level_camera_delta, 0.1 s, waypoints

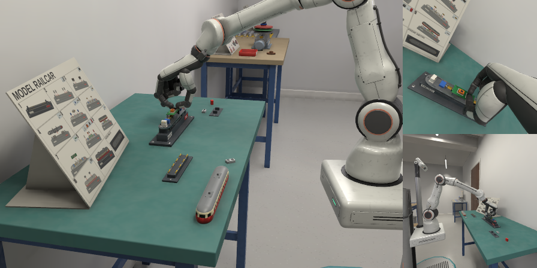R -88 415 1405, -1 100 1, -96 -1 27, 0, tips 24 51 154, 26 79 157, 9 64 89, -15 61 80, -31 59 72. Base. Camera 485, 0 34 94, 100 0 0

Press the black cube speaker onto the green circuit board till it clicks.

R503513499499501499501t504523488i505479487m500500500r500500499l501500500 B500500500
